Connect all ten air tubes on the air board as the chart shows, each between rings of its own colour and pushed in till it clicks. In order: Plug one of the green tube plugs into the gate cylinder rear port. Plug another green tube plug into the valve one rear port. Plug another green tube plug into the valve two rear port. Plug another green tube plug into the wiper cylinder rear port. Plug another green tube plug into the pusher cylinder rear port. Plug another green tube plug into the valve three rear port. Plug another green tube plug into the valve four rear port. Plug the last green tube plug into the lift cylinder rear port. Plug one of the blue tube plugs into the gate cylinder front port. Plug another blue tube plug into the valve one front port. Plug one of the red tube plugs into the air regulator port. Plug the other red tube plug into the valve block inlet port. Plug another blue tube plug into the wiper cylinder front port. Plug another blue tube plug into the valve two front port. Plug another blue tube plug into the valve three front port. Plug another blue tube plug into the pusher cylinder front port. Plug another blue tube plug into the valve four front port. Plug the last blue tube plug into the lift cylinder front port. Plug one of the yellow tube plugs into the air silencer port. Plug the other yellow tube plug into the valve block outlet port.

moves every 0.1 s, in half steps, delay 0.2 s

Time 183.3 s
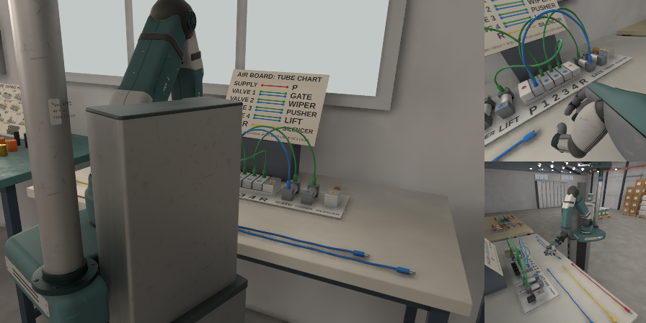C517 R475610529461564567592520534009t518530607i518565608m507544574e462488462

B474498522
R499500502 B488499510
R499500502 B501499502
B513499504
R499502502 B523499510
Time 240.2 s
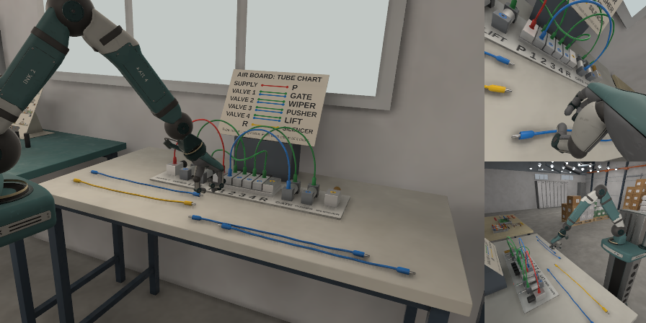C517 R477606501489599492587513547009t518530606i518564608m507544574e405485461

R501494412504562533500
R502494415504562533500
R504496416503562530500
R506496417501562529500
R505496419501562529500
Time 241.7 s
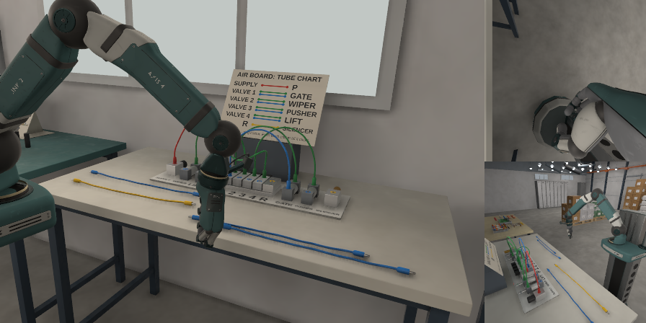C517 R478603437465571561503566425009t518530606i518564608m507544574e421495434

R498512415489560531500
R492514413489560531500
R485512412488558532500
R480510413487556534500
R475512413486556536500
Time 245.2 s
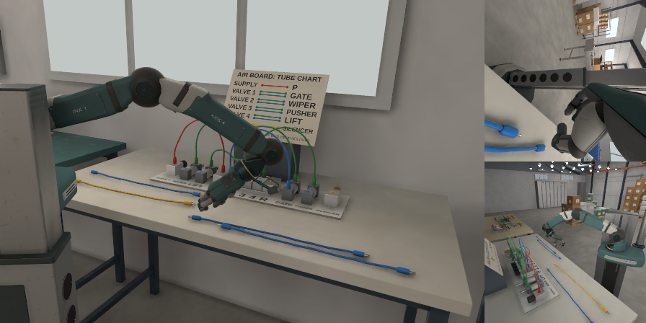C517 R477609496454578542432500427009t518530606i518564608m507544574e439526487

B513501544
B511501535
B508501524
R499500497 B504501514
R501500494 B499500507
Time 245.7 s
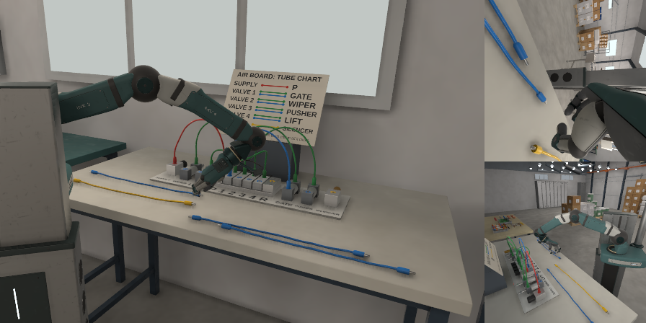C517 R468609520448578535444500417009t518530606i518564608m507544574e433526505

B489500511
B475500523
R501500498 B461499538
B450498549
R500500500 B444497554
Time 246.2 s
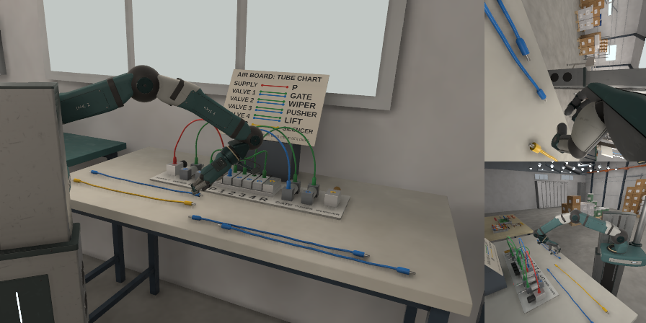C517 R468609517445578530451500413009t518530606i518564608m507544574e433526500

B441497555
B443497552
B450498547
B460498538
B472499526
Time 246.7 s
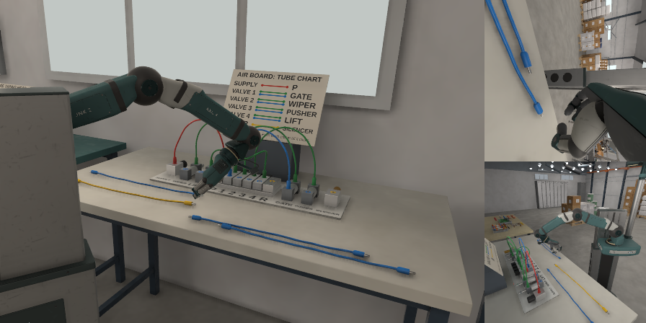C517 R469609509441578520468500405009t518530606i518564608m507544574e438526486

B486500512
R500500500
hold
hold
hold
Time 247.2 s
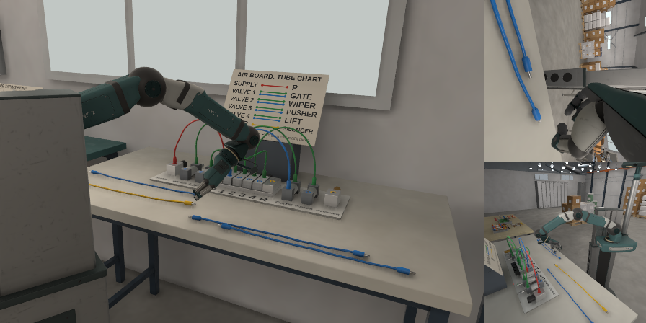C517 R469609508440578517472500404009t518530606i518564608m507544574e439526483

R501522498 B500500500
R504542498
R505548496500502500500
R504542498
R501526498
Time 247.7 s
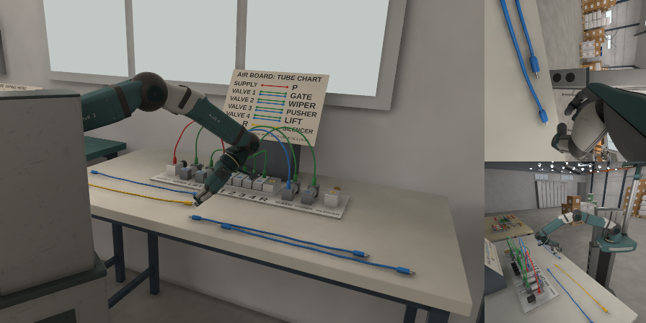C517 R470617508440578518471500404009t518530606i518564608m507544574e441531483

hold
hold
hold
R490514497
R483530494
R486536496
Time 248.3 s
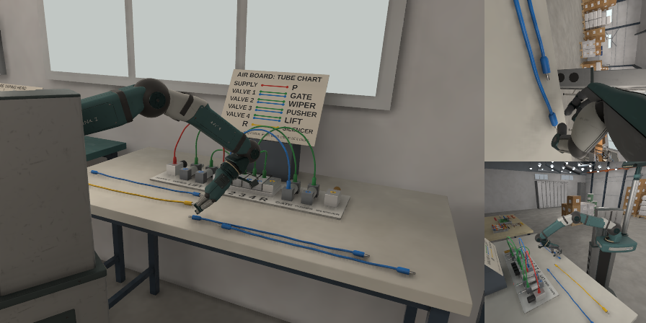C517 R470620507440578518471500404009t518530606i518564608m507544574e442533483

R494532499
R497520498500500500500
R498506499
hold
hold
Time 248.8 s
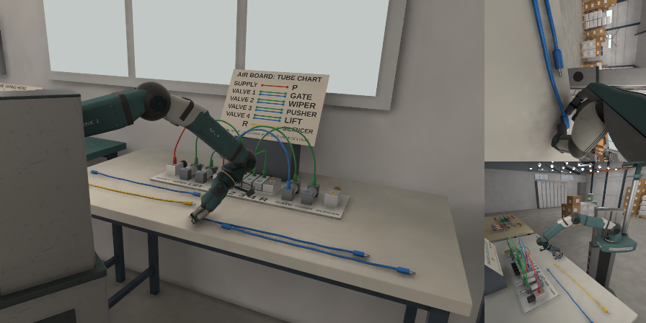C517 R467627506440578518471500404009t517530606i518564607m507544574e442535484

Rt500505500i500495500
hold
hold
Ri500495500
Rt501500499i501497499
Rt501507495i502491495m500500498
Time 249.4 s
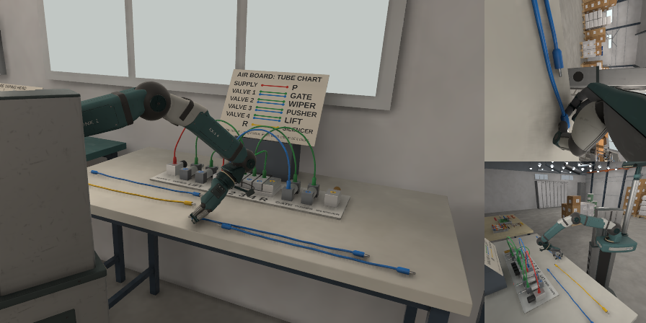C517 R467627506440578518471500404003t517534606i518561608m507544574e442535484

Rt502514492i503486491m500500497
Rm500500497
Rt502514492m500500497
Rt502515491i503485491m500500497
Rt502517491i503483491m500500497
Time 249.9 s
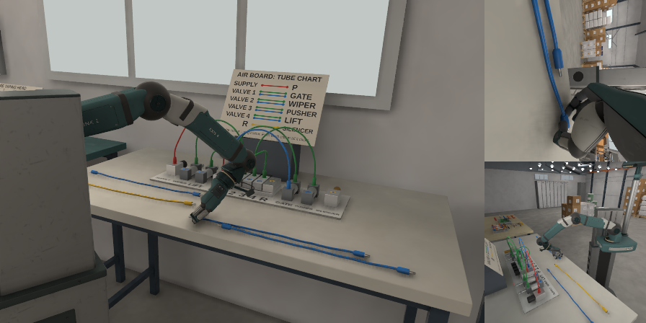C517 R467627506440578518471500404002t518534606i519559607m507544571e442535484

Rt501516492i503485492m500500497
Rt502517491i504484490m500500497
Rt502517490i504483489m500500497
R500494500m500500497
R500480500m500501498
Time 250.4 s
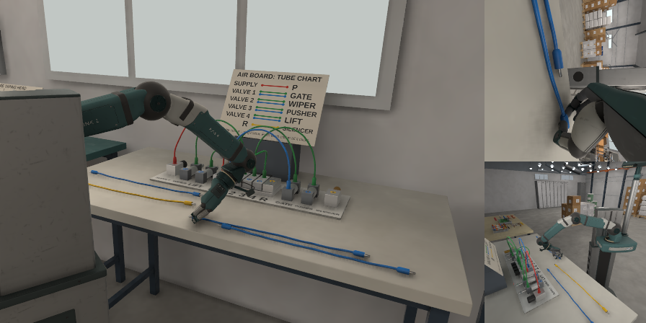C517 R467627506440578518471500404002t518534606i518559608m507544566e442535484

R497468501507498497500t501516491i503485491m500501498
R492464502515494490500t501512494i503489494
R486468501522490487500t500508496i501492496m500501498
R482476499525486485500i500491495m500501499
R478484498527484482500t501510495i500489494
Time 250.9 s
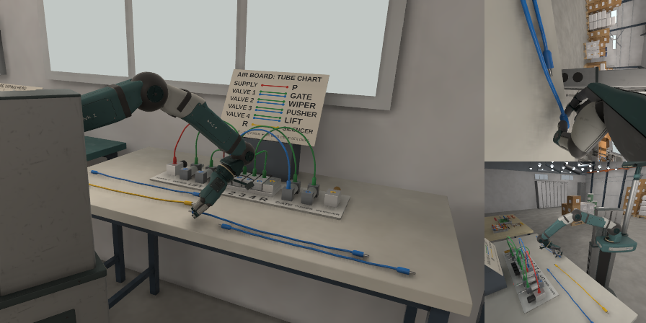C517 R466620507444580523476511404002t518534606i521558608m507545562e438523482

R476486497527484479500t502512494i502488493m500500501
R471486494528482477500t502514492i503486491
R464484490531480476500t502516491i503485490
R457482486531478472500t502518490i504484489
R450482482532476470500
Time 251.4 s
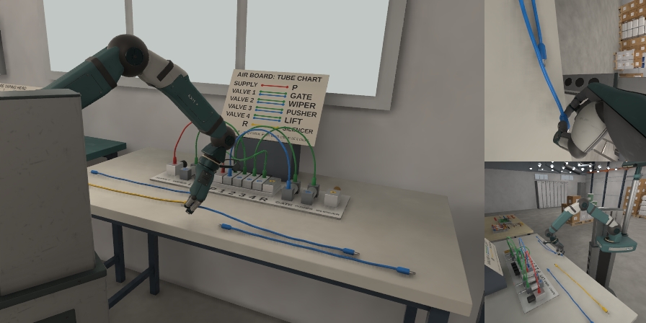C517 R459616506455582536497539408003t518534606i518558608m507546563e426501475

R442480477533472468500
R432478469533470464500
R433480467529472464500
R441484469523478469500
R461490479513486482500
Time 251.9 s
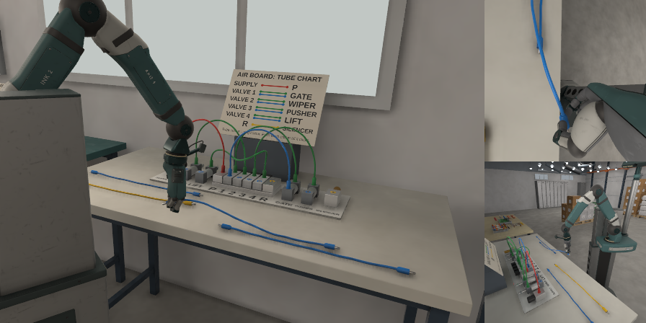C517 R444611499470580551535560428003t519534607i518558608m507546563e404481460

R485496491504494493500
hold
Rt500513492i503487492
Rt499509495i502491495m500500499
Rt499507496i501492496 B501500500
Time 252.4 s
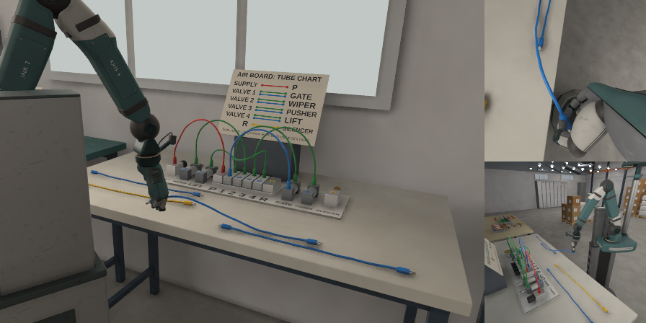C517 R439610496473579554545561434002t519535606i518558608m507546563e397477456

B509500500
B522500500
B536500500
B547500500
B555500500
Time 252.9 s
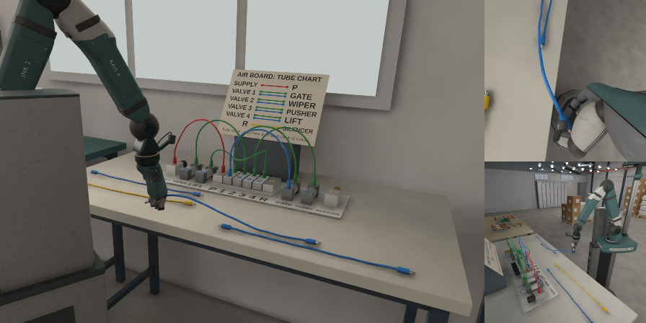C517 R434610503473579554544561434002t518534606i518558608m507546562e392478463

B559500500
B559500500
B555500500
B548500500
B536500500
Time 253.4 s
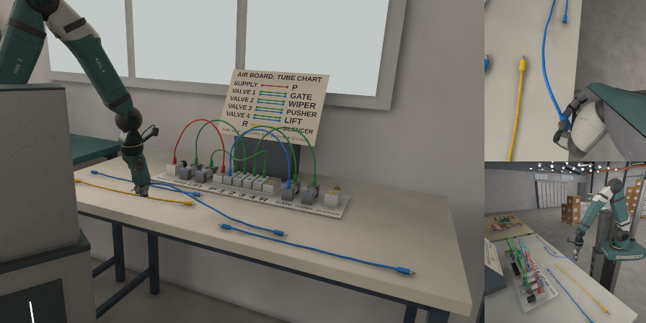C517 R417610526473579554544560434002t518534606i518558608m507545562e374478488

B523500500
hold
hold
B500500500
hold
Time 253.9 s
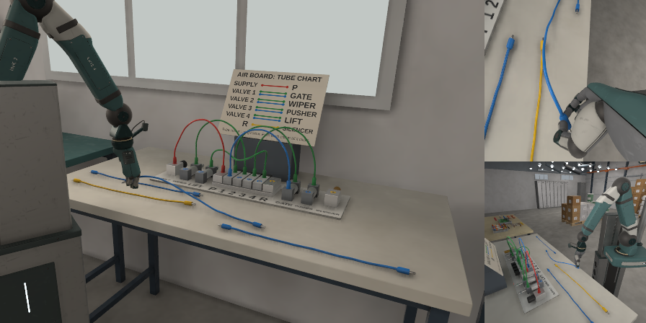C517 R409610537473579554544560434002t518534606i518558608m507545562e368478497

R501494498501500498500
R511474478504504493500
R522454464508506486500
R537450478515498472500
R551458505519486460500t500508496i502491494m500500501
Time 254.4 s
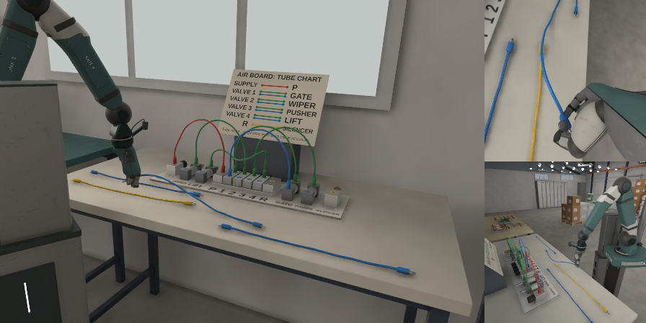C517 R411606534477579557545560434002t518534606i518558608m507545562e363475491

R558476540521476454500t500510495i502490493
R556492566519470453500t500508496i502491494
R546500583517468452500t500510495i502490493
R536500592517466452500t501511494i503488492
R528498596518466450500t501513493i503487491
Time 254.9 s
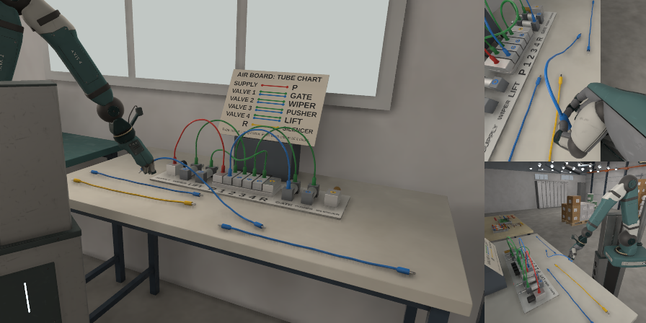C517 R425598543494574567577547456002t518534606i518558608m507546563e364476493

R522498599518468450500t501515492i503485490
R519500607520470451500t501517491i503484489
R520504610517472456500
R532518601511480469500
R543530587508490484500
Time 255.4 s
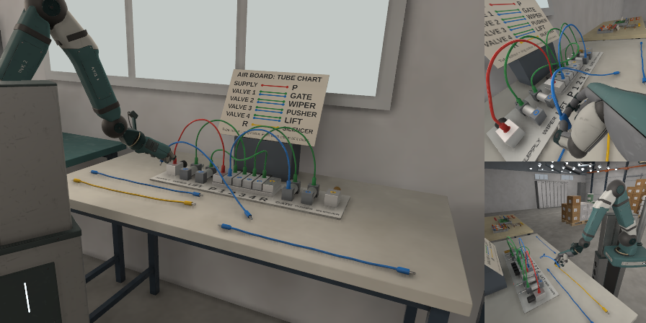C517 R433597570503563578599511488002t518535606i519558608m507546563e377485509

R549534574
R547530561503498499500
R537524543
R526516527
R513508513
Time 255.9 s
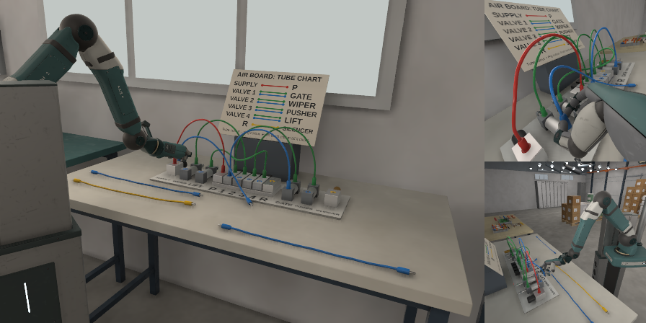C517 R446605592503559580600501495002t518535606i519558608m507546563e387497521

Rt501512494i502487492
Rt500508496i501491494m500500499
Rt501506497i501492495
hold
hold
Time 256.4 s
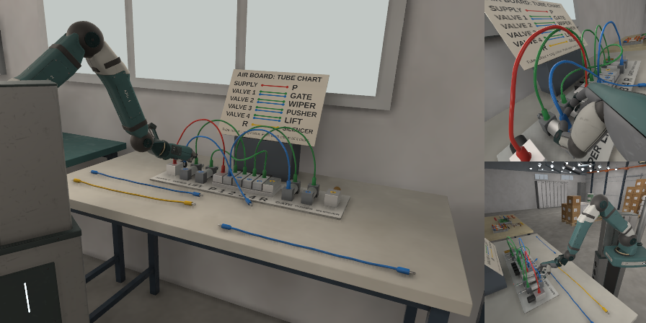C517 R447606593503559581600501495002t517534606i518558608m507546562e388499522

hold
R501506498509502496500
R503512499520506494500
R504514500525506494500t500508496i501492495m500500501
R502512501522506495500t500507497i501492496
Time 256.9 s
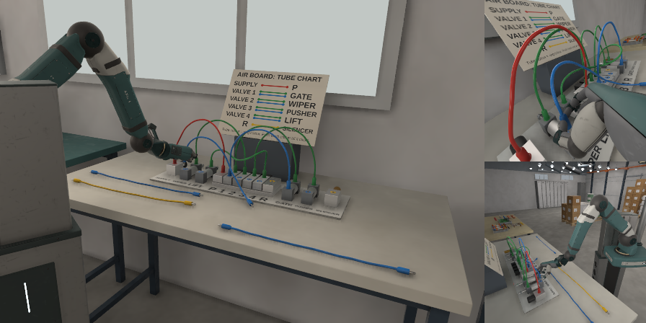C517 R448607593506553585600499493002t518534606i519558607m507546562e390502524

R500508500514502497500
hold
hold
hold
R501500498500500500500
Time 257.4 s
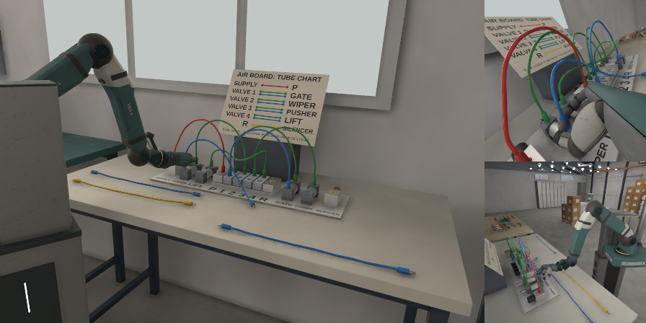C517 R448608594510544589600497491002t518534606i518558608m507546563e393506527

hold
hold
hold
R502504501
R504510500
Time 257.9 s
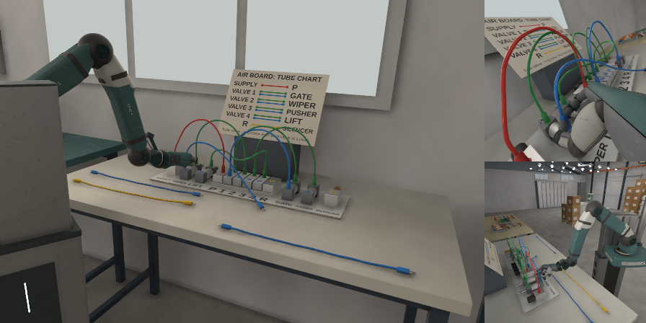C517 R448608594510544589600497491002t518534606i518558608m507546563e393506527

R503512499500500496500
R499510497500498493500
R499506497499498495500t500508496i502492495
R500504500t499510495i502490494
Rt499512494i502488493
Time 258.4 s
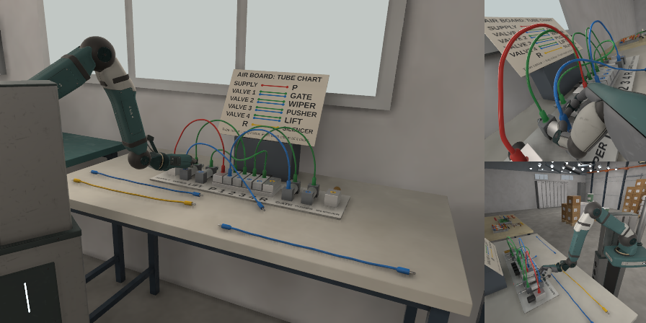C517 R449610593511544589599494491003t519534606i518558608m507546563e394509528

Rt500514493i503487492
R500504500500500500500t500516491i503486490
R500506500t500518490i503484489
R500512500499500497500
R500518500
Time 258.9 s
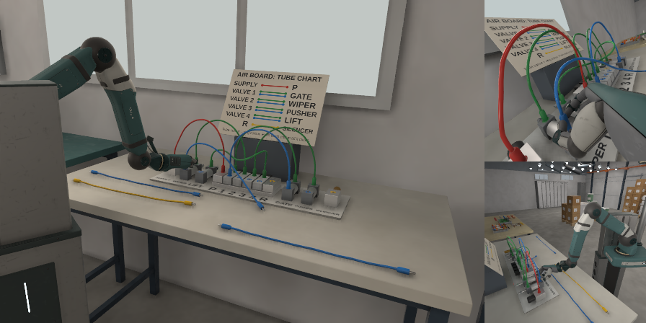C517 R449611594511544589599493491002t519534606i519557607m507546563e394509528

R500520500499498497500
R500522500497498498500
R499524502497498498500
R500520500
R498520499
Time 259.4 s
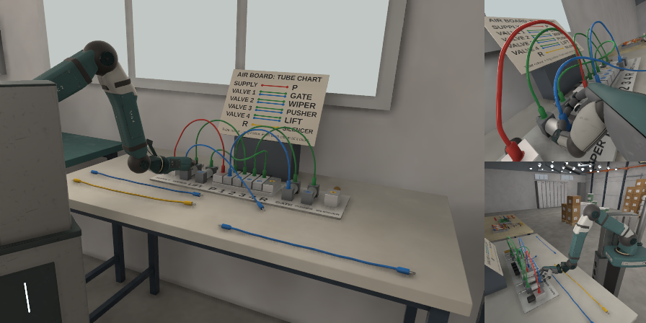C517 R449613594511544589599490492002t520534606i520557607m507546563e396512529

R500514500t499517490i501485491
R500506500
R500498500
R500492500
R500490500
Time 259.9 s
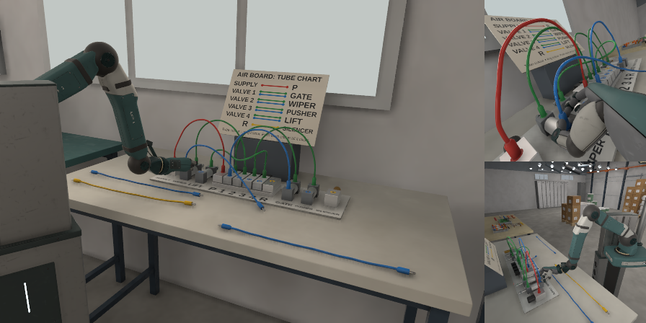C517 R449613594511545589599490493002t521534606i520557607m507546563e395511529

hold
hold
R500494500
hold
hold
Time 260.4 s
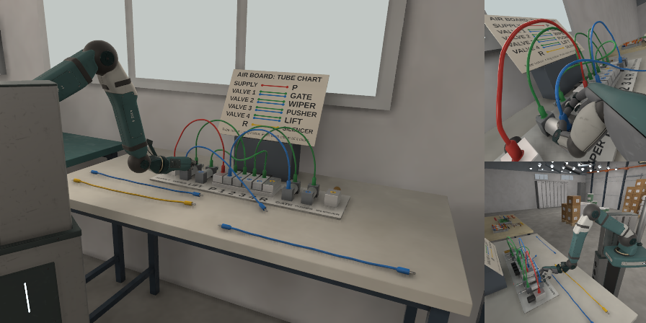C517 R449613594511545589599490493002t519534607i520557607m507546563e395511529

hold
hold
hold
R500496500t501514493i501488493
R500498500t500505498i500495498
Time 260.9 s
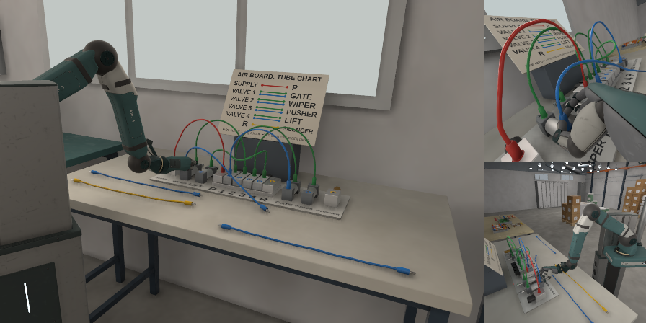C517 R449613594511544589599490493002t519534607i520557607m507546563e395511529

R500500500t500499500i500501500
R501500498t500497500i499503500
R498500487500502500500t500495500i500505500
R495498474
R490488462500504500500t500498500i499504500m500499502
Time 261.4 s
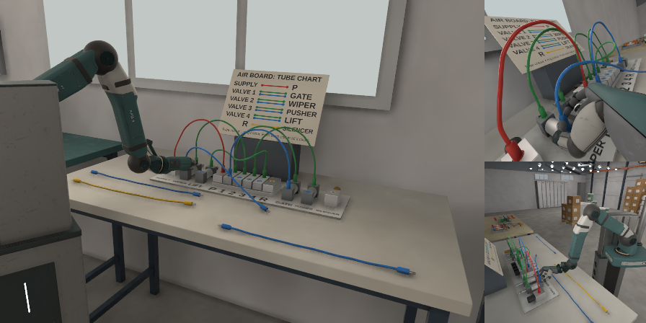C517 R449612593511544589599490492005t519532607i520559608m507546563e395511529

R486478454500504500500t499500500i498502500m500498506
R474474450498504499500m500498507
R463470445m500499507
R465462437492502498500m500500506
R478458435483502494500
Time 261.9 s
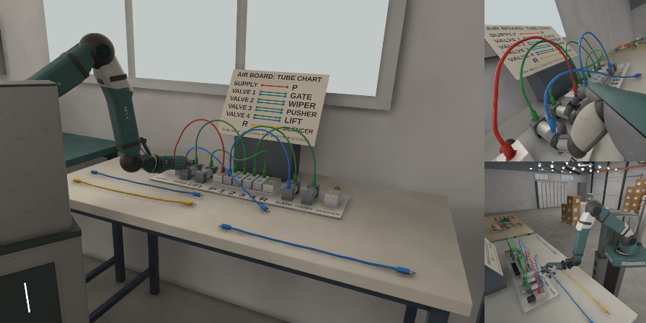C517 R444607581515545588599489489009t518529607i518564608m507543569e393503523

R527480451465500488500
R574506470450496482500
R579534482453494486500
R555546486466494491500
R528532491483498494500
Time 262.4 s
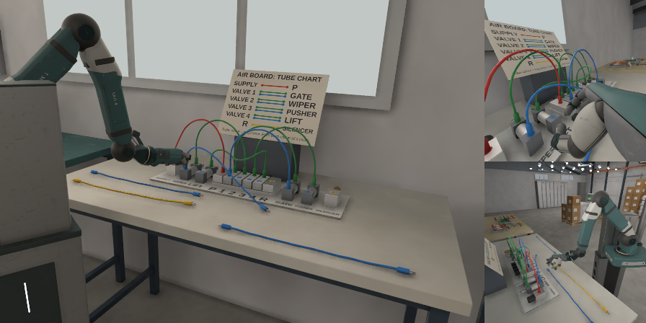C517 R452606568520568570597475496009t518529607i518564608m507543574e391495513

R510510495
hold
hold
hold
hold
